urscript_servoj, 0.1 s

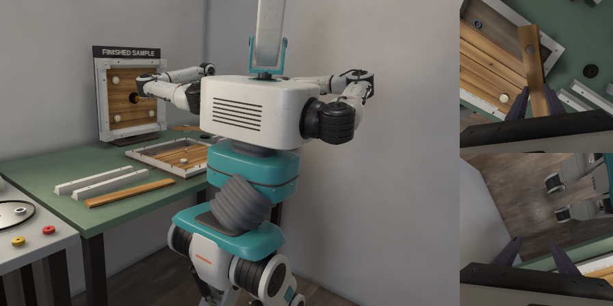R joints 105 -4 -96 88 -75 83 30, 364 101 93, 0 0 -100, -87 49 0, 74. L joints 112 89 -99 105 -86 102 -32, 364 488 119, 1 0 -100, 75 67 1, 41. Torso joints 281. Base. Camera -796 -533 476, 76 57 -30, 61 -79 6
servoj([1.8322, -0.0743, -1.6828, 1.5394, -1.3059, 1.4504, 0.5264]) # right
rq_move(108) # right
servoj([1.9591, 1.5518, -1.7339, 1.8321, -1.5095, 1.7782, -0.5564]) # left
rq_move(174) # left
set_torso([0.281])
set_base([0.000, 0.000, 0.0000])

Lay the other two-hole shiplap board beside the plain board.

servoj([1.8325, -0.0741, -1.6829, 1.5404, -1.3064, 1.4502, 0.5273]) # right
servoj([1.9643, 1.6549, -1.6994, 1.9011, -1.5161, 1.8250, -0.4242]) # left
rq_move(191) # left
set_base([0.000, 0.000, 0.0002])
